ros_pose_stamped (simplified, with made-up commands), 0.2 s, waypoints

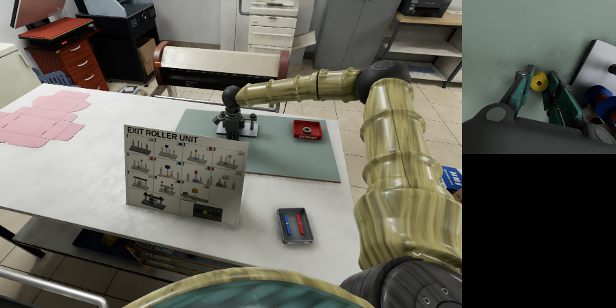R 811 -351 30, 0 0 -100, 85 -53 0, 27. Base. Head -24 46. Camera 124 -34 722, 64 -28 -72, -41 -91 0
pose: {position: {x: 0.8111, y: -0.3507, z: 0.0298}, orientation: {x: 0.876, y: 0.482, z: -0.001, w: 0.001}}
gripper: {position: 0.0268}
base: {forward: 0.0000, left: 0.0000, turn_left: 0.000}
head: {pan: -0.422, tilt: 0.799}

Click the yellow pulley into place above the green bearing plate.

pose: {position: {x: 0.8114, y: -0.3515, z: 0.0328}, orientation: {x: 0.876, y: 0.482, z: -0.002, w: 0.000}}
gripper: {position: 0.0000}
head: {pan: -0.420, tilt: 0.798}
